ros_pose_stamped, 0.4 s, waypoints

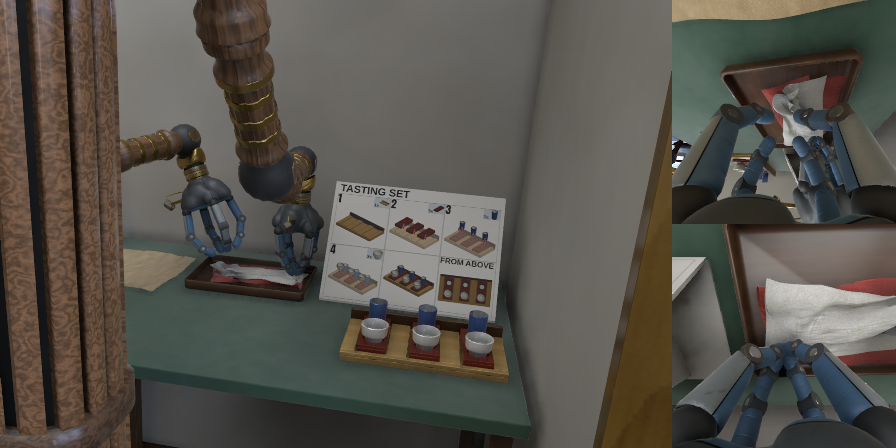R 753 -226 28, 0 0 -100, 71 70 0, 0, tips 0 -8 179, 11 0 180, 0 7 181, -11 -1 180. L 688 -49 89, -13 -42 -90, 77 53 -36, 44, tips 0 32 179, 32 0 179, 0 -31 179, -32 0 179. Base. Camera -776 -558 617, 95 14 -28, 17 -98 6
right_pose: {position: {x: 0.7534, y: -0.2258, z: 0.0283}, orientation: {x: 0.385, y: 0.923, z: 0.001, w: 0.000}}
right_gripper: {position: 0.0000}
right_thumb: {thumb_x: 0.0000, thumb_y: -0.0079, thumb_z: 0.1793}
right_index: {index_x: 0.0106, index_y: -0.0001, index_z: 0.1803}
right_middle: {middle_x: -0.0002, middle_y: 0.0072, middle_z: 0.1807}
right_ring: {ring_x: -0.0107, ring_y: -0.0005, ring_z: 0.1802}
left_pose: {position: {x: 0.6882, y: -0.0486, z: 0.0892}, orientation: {x: 0.431, y: 0.874, z: -0.222, w: 0.035}}
left_gripper: {position: 0.0438}
left_thumb: {thumb_x: 0.0000, thumb_y: 0.0320, thumb_z: 0.1788}
left_index: {index_x: 0.0321, index_y: -0.0002, index_z: 0.1787}
left_middle: {middle_x: -0.0001, middle_y: -0.0314, middle_z: 0.1786}
left_ring: {ring_x: -0.0322, ring_y: -0.0001, ring_z: 0.1792}
base: {forward: 0.0000, left: 0.0000, turn_left: 0.000}

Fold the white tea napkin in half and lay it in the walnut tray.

right_pose: {position: {x: 0.7529, y: -0.2258, z: 0.0263}, orientation: {x: 0.385, y: 0.923, z: 0.000, w: -0.001}}
right_thumb: {thumb_x: 0.0000, thumb_y: 0.0217, thumb_z: 0.1585}
right_index: {index_x: -0.0319, index_y: 0.0001, index_z: 0.1455}
right_middle: {middle_x: -0.0002, middle_y: -0.0355, middle_z: 0.1465}
right_ring: {ring_x: 0.0315, ring_y: -0.0001, ring_z: 0.1464}
left_pose: {position: {x: 0.6957, y: -0.0550, z: 0.0839}, orientation: {x: 0.361, y: 0.920, z: -0.150, w: 0.030}}
left_gripper: {position: 0.0442}
left_thumb: {thumb_x: 0.0000, thumb_y: 0.0318, thumb_z: 0.1788}
left_index: {index_x: 0.0320, index_y: -0.0003, index_z: 0.1788}
left_middle: {middle_x: 0.0001, middle_y: -0.0323, middle_z: 0.1791}
left_ring: {ring_x: -0.0320, ring_y: -0.0001, ring_z: 0.1793}
base: {forward: -0.0001, left: 0.0000, turn_left: 0.000}
